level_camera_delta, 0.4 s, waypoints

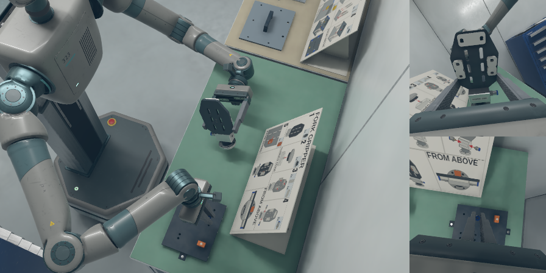R 6 1324 340, 29 95 -11, -35 0 -94, 13. L 44 1280 646, -35 0 -94, -86 39 32, 105. Base. Camera 1415, -1 90 43, 100 1 0

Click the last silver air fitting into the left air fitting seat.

R519409568502490504487 L500499499478500442490 B500500500
